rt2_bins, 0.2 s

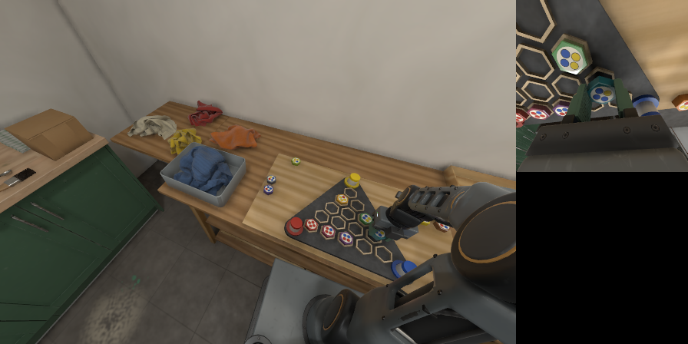R 364 -107 67, -1 -1 -100, -5 -100 1, 38. Base. Camera 12 195 635, 60 23 -76, 36 -93 0

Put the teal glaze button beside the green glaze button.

0 127 129 124 128 128 128 174 128 128 128
